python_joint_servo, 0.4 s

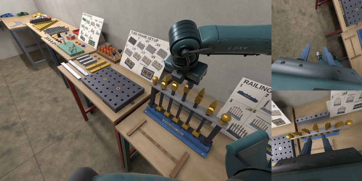R joints 113 63 -103 131 -101 108 129, 379 -323 348, 21 -45 -87, -91 -41 0, 34. L joints 138 71 -117 130 -81 82 47, 386 268 398, 34 -6 -94, -17 -99 0, 43. Torso joints 478. Base. Head -21 42. Camera 107 -30 633, 69 -26 -67, -35 -94 0
right.servo_j([1.966, 1.099, -1.799, 2.280, -1.756, 1.890, 2.244])
right.gripper.move(0.034)
left.servo_j([2.411, 1.244, -2.034, 2.265, -1.416, 1.432, 0.816])
left.gripper.move(0.043)
torso.move(0.478)
base.move(0.000, 0.000, 0.000)
head.move(-0.361, 0.734)

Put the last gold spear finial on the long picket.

right.servo_j([2.189, 0.762, -1.946, 2.361, -1.465, 1.774, 2.620])
left.servo_j([2.412, 1.243, -2.033, 2.263, -1.414, 1.433, 0.814])
